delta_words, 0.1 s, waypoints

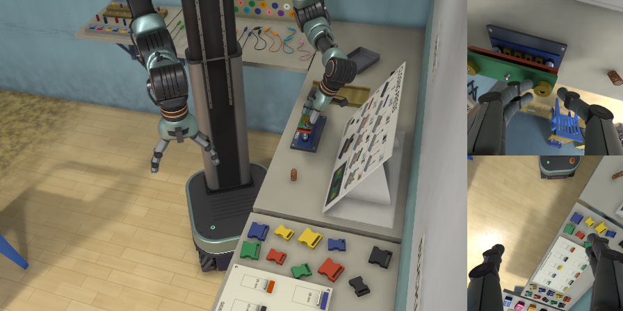R -177 780 829, 0 100 0, 98 0 19, 126, tips 0 -75 146, 12 74 147, -12 74 147. L 167 977 1214, -36 91 22, -19 16 -97, 38, tips 0 28 145, 12 -27 147, -12 -27 146. Base. Camera 1102, -5 68 73, 100 8 0

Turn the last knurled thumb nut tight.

R right 0 tipaway 0t500500500i500500500m500500500 L left 3 down 3 away 4 tipnear 9 ccw 3 tipright 15 open 1t500501500i500500500m500500500 B500499500
